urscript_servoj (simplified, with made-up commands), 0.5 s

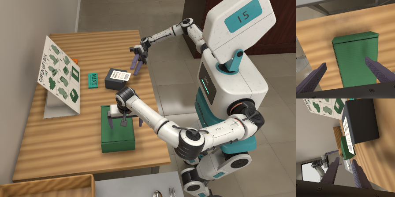R joints 73 87 -101 81 3 71 -6, 445 -369 106, 39 90 -17, -38 0 -92, 40. L joints 103 25 -97 79 -70 80 -37, 524 61 125, 0 -24 -97, 100 -1 0, 124. Torso joints 279. Base. Camera 552 771 1018, -12 -69 -71, -99 14 4
right: servoj([1.2673, 1.5181, -1.7632, 1.4101, 0.0536, 1.2400, -0.1061])
right: rq_move(175)
left: servoj([1.7985, 0.4346, -1.6896, 1.3858, -1.2170, 1.3956, -0.6512])
left: rq_move(7)
set_torso([0.279])
set_base([0.000, 0.000, 0.0000])

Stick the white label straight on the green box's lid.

right: servoj([1.1960, 1.5483, -1.8058, 1.4093, 0.2037, 1.1773, -0.0369])
